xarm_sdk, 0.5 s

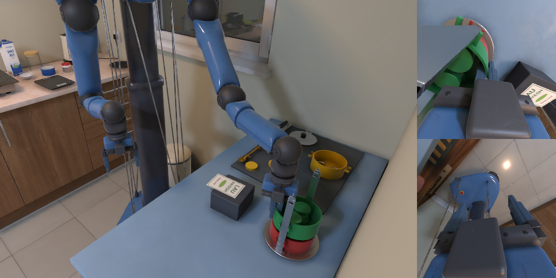R 271 -170 79, 0 0 -100, 0 -100 0, 94. L 679 231 88, 6 -3 -100, -67 -75 -1, 7. Base. Camera 1140 -186 716, -78 32 -53, 37 93 3
right.set_servo_cartesian([270.7, -169.8, 78.8, -180.0, 0.0, 0.0])
right.set_gripper_position(850)
left.set_servo_cartesian([679.4, 231.2, 88.4, -179.1, -4.0, -41.8])
left.set_gripper_position(61)
base.move(0.0, 0.0, 0.0)

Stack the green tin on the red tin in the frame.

right.set_servo_cartesian([270.3, -169.8, 78.8, -180.0, -0.1, 0.0])
left.set_servo_cartesian([678.3, 232.2, 80.8, -179.3, 0.4, -41.8])
left.set_gripper_position(2)
base.move(-0.1, 0.0, 0.0)
